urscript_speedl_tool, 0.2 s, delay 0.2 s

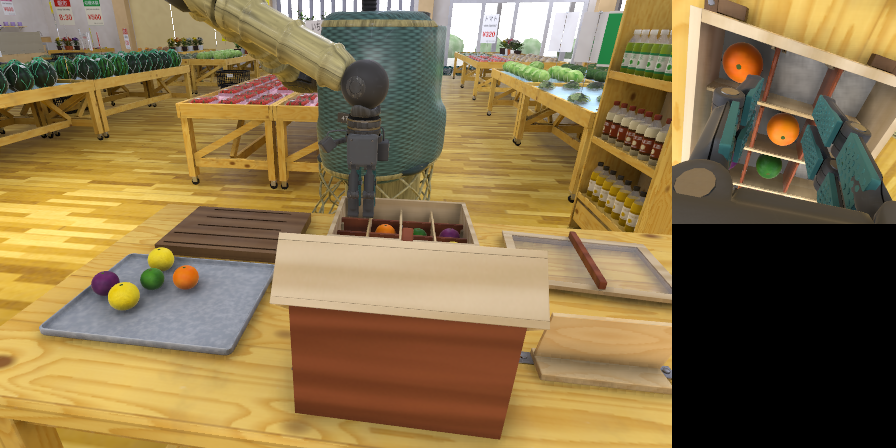R 53 320 787, 0 100 0, 14 0 99, 48. Base. Camera 423, 0 42 91, 100 0 0

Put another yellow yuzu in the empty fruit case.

speedl(in_tool([0.254, -0.099, 0.001, 0.00, -0.02, -0.12]), a=5)
rq_move(137)
set_base([0.000, 0.000, 0.00])
